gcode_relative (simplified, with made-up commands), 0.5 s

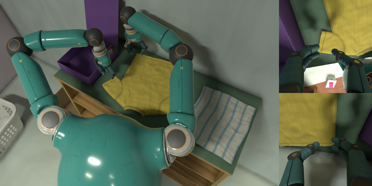R 586 18 931, 5 -9 -99, 20 98 -8, 31, tips 0 -25 145, 12 23 147, -12 23 147. L 421 129 930, -1 -7 -100, -55 -83 6, 31, tips 0 25 145, 12 -24 146, -12 -24 146. Base. Camera -194 -193 1758, 53 15 -83, 19 -98 -6

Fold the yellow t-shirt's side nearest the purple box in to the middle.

T1 G91 G1 X16.0 Y17.7 Z-32.2 A0.0 B0.0 C0.0 S31.6
T2 G91 G1 X-1.6 Y10.9 Z-27.3 A0.0 B0.0 C0.0 S32.1
